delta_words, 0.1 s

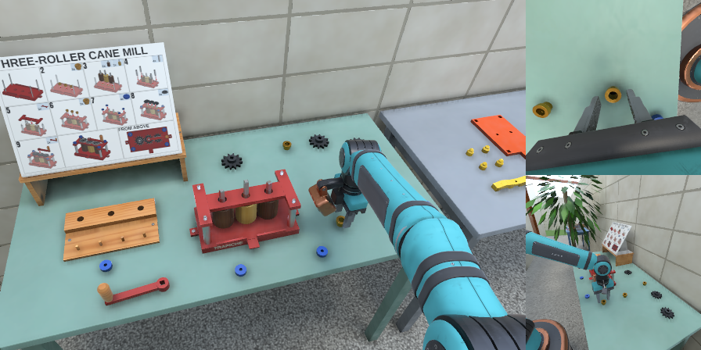R 253 830 652, 0 100 0, 27 0 -96, 47. Camera 869, 3 72 69, 100 -4 0

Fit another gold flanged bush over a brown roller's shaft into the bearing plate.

R down 13 away 1 tipaway 0
